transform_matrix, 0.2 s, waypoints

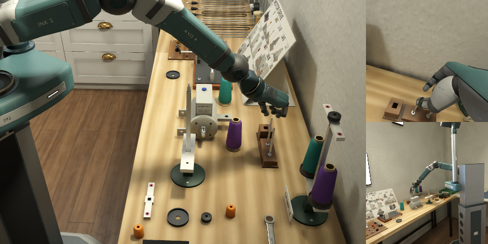R 566 556 146, -12 35 -93, 95 33 0, 9, tips 15 29 124, 15 63 125, 6 43 74. Base. Camera 917 -400 848, -46 65 -60, 81 58 0
matrix: -0.303 0.945 -0.120 0.566 0.877 0.326 0.352 0.556 0.372 0.002 -0.928 0.146; gripper: 0.009; thumb: 0.015 0.029 0.124; index: 0.015 0.063 0.125; middle: 0.006 0.043 0.074
base: 0.000 0.000 0.000

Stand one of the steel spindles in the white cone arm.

matrix: -0.303 0.946 -0.119 0.567 0.877 0.325 0.353 0.555 0.372 0.002 -0.928 0.123; index: 0.016 0.064 0.125
